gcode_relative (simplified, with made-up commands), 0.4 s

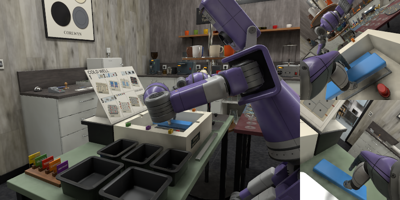R 630 -341 64, 4 0 -100, 99 10 4, 22, tips 15 21 125, 15 72 126, 7 44 74, -10 40 66. L 450 -38 87, 1 -10 -99, 1 99 -10, 29, tips 15 -16 124, 16 -76 125, 6 -46 63, -10 -43 55. Base. Camera 2 1008 426, 48 -86 -19, -88 -48 -2

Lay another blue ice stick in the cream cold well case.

T1 G91 G1 X0.0 Y0.0 Z0.0 A0.0 B0.0 C0.0 S41.7
T1 M100 (thumb) -0.1 -14.6 0.0
T1 M100 (index) 0.1 15.8 0.1
T2 G91 G1 X0.2 Y-0.3 Z-14.8 A-0.8 B0.5 C0.2 S14.0
